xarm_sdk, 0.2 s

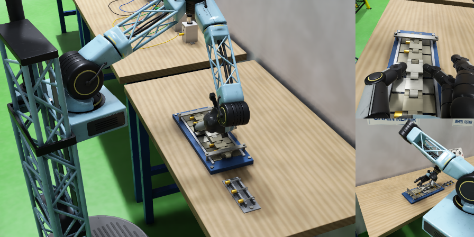R 491 -163 59, 16 75 -64, 98 -18 3, 39, tips 0 -32 176, 30 97 175, 0 30 178, -30 98 175. Base. Camera -426 -1474 1138, 43 72 -55, 85 -52 -2
arm.set_servo_cartesian([490.9, -163.3, 59.0, 177.3, -49.9, 81.8])
arm.set_gripper_position(218)
arm.move_thumb(0.0, -31.9, 175.8)
arm.move_index(30.3, 97.4, 174.8)
arm.move_middle(0.0, 30.5, 178.0)
arm.move_ring(-30.3, 97.9, 175.0)
base.move(0.0, 0.0, 0.0)

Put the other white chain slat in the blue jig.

arm.set_servo_cartesian([491.0, -163.4, 51.9, 177.2, -49.7, 81.9])
arm.set_gripper_position(138)
arm.move_thumb(0.0, -26.5, 174.8)
arm.move_index(30.3, 98.4, 174.8)
arm.move_middle(0.0, 22.4, 176.0)
arm.move_ring(-30.3, 98.7, 173.7)
